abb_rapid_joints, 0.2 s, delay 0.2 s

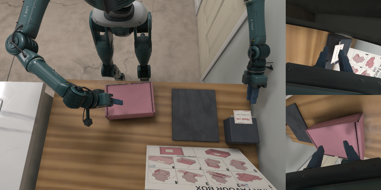R joints 76 17 -81 72 -77 73 47, 503 34 137, -16 50 -85, 1 -86 -51, 53. L joints 80 95 -108 84 -70 14 -113, 451 637 106, 75 10 -66, 66 0 75, 29. Torso joints 470. Base. Camera 724 186 920, -32 -4 -95, -5 100 -3
T_ROB_R: MoveAbsJ [76.3,17.0,-81.1,71.9,-77.2,72.5,46.5], vmax, fine, tool0;
T_ROB_R: g_MoveTo 53.3;
T_ROB_L: MoveAbsJ [80.3,95.3,-108.0,84.0,-70.4,14.5,-113.5], vmax, fine, tool0;
T_ROB_L: g_MoveTo 29.0;
Set_torso [469.7];
Set_base [0.0,0.0,0.0];

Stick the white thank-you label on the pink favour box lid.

T_ROB_R: MoveAbsJ [76.3,17.1,-81.1,72.2,-77.4,72.3,46.6], vmax, fine, tool0;
T_ROB_R: g_MoveTo 47.3;
T_ROB_L: MoveAbsJ [80.3,95.3,-108.0,84.0,-70.3,14.5,-113.5], vmax, fine, tool0;
Set_base [0.1,0.0,0.0];
